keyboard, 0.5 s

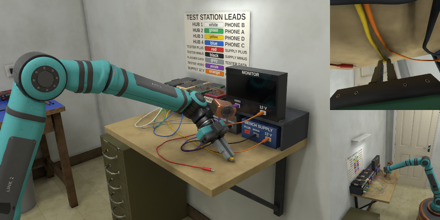R 182 514 968, 47 64 -60, 78 0 62, 11. Camera 535, -2 33 94, 100 7 0

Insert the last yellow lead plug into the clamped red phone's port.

> a5 r43 w5 q16 x11
